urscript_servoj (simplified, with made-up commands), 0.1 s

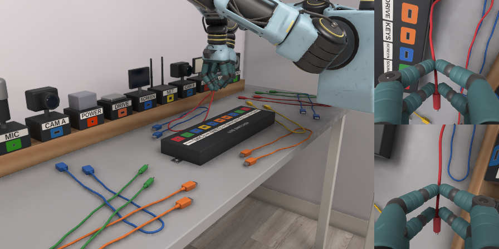R joints 105 14 -113 64 127 -72 18, 552 -16 93, -8 28 -96, 92 39 3, 0, tips 19 -3 129, 19 10 130, -19 9 130, -19 -8 129. L joints 126 36 -122 107 115 -75 -101, 445 135 124, 0 0 -100, 94 33 0, 0, tips 19 4 130, 19 -9 129, -19 -9 129, -19 9 129. Torso joints 580. Base. Camera -287 977 369, 68 -66 -32, -70 -72 0
right: servoj([1.8301, 0.2379, -1.9639, 1.1120, 2.2222, -1.2585, 0.3196])
right: rq_move(255)
right: set_thumb([0.019, -0.003, 0.129])
right: set_index([0.019, 0.010, 0.130])
right: set_middle([-0.019, 0.009, 0.130])
right: set_ring([-0.019, -0.008, 0.129])
left: servoj([2.2005, 0.6289, -2.1207, 1.8754, 2.0135, -1.3009, -1.7562])
left: rq_move(255)
left: set_thumb([0.019, 0.004, 0.130])
left: set_index([0.019, -0.009, 0.129])
left: set_middle([-0.019, -0.009, 0.129])
left: set_ring([-0.019, 0.009, 0.129])
set_torso([0.580])
set_base([0.000, 0.000, 0.0000])

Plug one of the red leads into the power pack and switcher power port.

right: servoj([1.9095, 0.3436, -1.9033, 1.2580, 2.1911, -1.2037, 0.0038])
right: set_thumb([0.019, 0.000, 0.127])
right: set_index([0.019, 0.004, 0.128])
right: set_middle([-0.019, -0.008, 0.121])
right: set_ring([-0.019, 0.008, 0.121])
left: servoj([2.2615, 0.6275, -2.0845, 1.8327, 2.0842, -1.3824, -1.7029])
left: set_thumb([0.019, 0.001, 0.129])
left: set_index([0.019, -0.004, 0.128])
left: set_middle([-0.019, 0.008, 0.120])
left: set_ring([-0.019, -0.008, 0.120])
